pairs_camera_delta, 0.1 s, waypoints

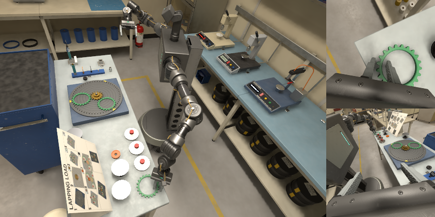R -282 -605 1491, 10 98 -19, -96 5 -28, 110. L -30 456 1036, -24 88 42, -95 -29 8, 31. Base. Camera 1093, 14 -65 -75

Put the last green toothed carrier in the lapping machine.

R: position x=+0 y=+0 z=+0 | L: position x=+0 y=+0 z=+0 rotation rx=+0.0 ry=-0.3 rz=-0.3 grip=-31 | base forward=+0 left=+0 turn_left=+0.0
